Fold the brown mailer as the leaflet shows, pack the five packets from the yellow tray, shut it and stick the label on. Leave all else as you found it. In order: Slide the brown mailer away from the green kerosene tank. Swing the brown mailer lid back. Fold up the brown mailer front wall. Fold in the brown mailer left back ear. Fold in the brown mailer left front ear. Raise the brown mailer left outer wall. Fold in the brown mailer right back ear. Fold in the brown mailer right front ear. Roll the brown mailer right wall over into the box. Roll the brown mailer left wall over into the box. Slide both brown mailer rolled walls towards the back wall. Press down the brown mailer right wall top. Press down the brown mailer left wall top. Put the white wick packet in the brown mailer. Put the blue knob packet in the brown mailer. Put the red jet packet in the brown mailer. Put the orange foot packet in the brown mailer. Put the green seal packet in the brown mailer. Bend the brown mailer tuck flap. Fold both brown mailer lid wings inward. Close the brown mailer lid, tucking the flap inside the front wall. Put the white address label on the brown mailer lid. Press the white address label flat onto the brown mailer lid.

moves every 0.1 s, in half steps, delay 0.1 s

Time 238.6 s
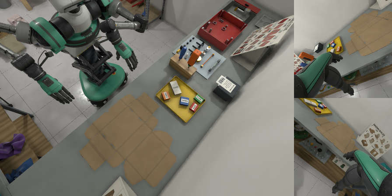C567 R394680334500600499578500438096t515488623i521606624m504606625r487607622l472604602e304618393 L476674380500600500422500562096t515512623i521394624m504394625r487393622l472396602e497667458

hold
R499494502 L499494502
R499484502e489502491 L499484502e493494499
R499472502498500499500e482492484 L497470500498500499500e486482502
R497460500e482476481 L496456502e481470505
R496450502e484468482 L498450503e479464504
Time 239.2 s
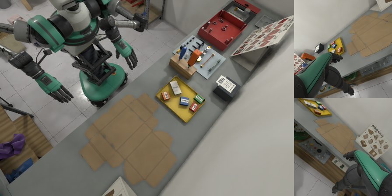C567 R394675334500600499578499438096t515488623i521606624m504606625r487607622l472604602e302618392 L476669380500600499422501562096t515512623i521394624m504394625r487393622l472396602e495665458

R499444502e485468483 L499444502e479462501
R502450501e490466484 L500450500e480462502
R500460500e491464485 L500460500e482464506
R500458500e491462485 L501460498e484464508
R500456500e493460487 L500456500e484460508
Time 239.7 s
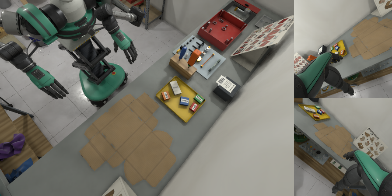C567 R393662334500600499578499438096t515488623i521606624m504606625r487607622l472604602e298609387 L476657380500600500422500562096t515512623i521394624m504394625r487393622l472396602e490655459

R500460500e494460488 L500458500e484462508
R500460500e494462488 L500460500e485464506
R500458500e493464489 L500460500e485464506
R500458500e493464489 L500460500e485462506
R502460501e496462489 L500460500e485462506
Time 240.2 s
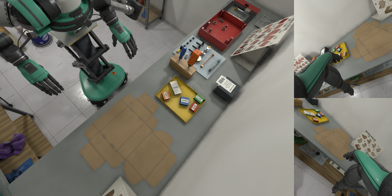C567 R393651334500600499578499438096t515488623i521606624m504606625r487607622l472604602e296599384 L476645380500600500422501562096t515512623i521394624m504394625r487393622l472396602e486645460

R500458500e496462489 L500458500e485462503
R500458500e496464489 L501460498e485464503
R501460498e496464489 L501460498e485464503
R501460498e499464489 L500460500e484466500
R502462501e497464490 L500464500e484470500
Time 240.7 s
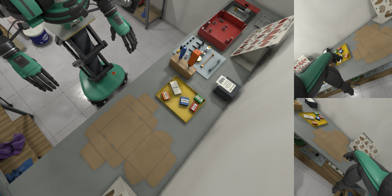C567 R393640334500600499578499438096t515488623i521606624m504606625r487607622l472604602e295589381 L476634380500600500422500562096t515512623i521394624m504394625r487393622l472396602e482635461

R502472501e499464489 L500474500502500501500e485476503
R500484500502500501500e499474492 L501484498e484490500
Re501490496 Le490504497
hold
R501498498 L503498500
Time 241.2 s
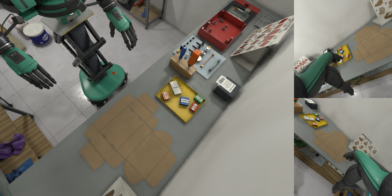C567 R393636334499600500578500438096t515488623i521606624m504606625r487607622l472604602e295582379 L476630380500600501422499562096t515512623i521394624m504394625r487393622l472396602e478631461

hold
hold
B500498500
B503492502
B507482504
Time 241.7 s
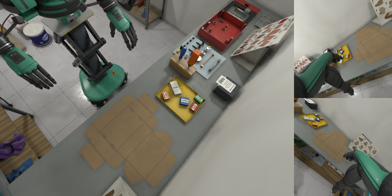C567 R393635333500600500578500438096t515488623i521606624m504606625r487607622l472604602e295582379 L476630380500600500422500562096t515512623i521394624m504394625r487393622l472396602e478631461

L498500493500500500500 B511471506
B514461509
B517452511
B520445512
B522440513
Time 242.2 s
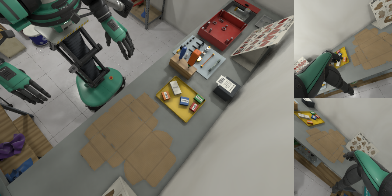C567 R391635314500600499580500440096t515488623i521606624m504606625r487607622l472604602e292582359 L472630363500600500420500560096t515512623i521394624m504394625r487393622l472396602e472631446

B523438514
B523437514
B523437514
B522440513
B520445512
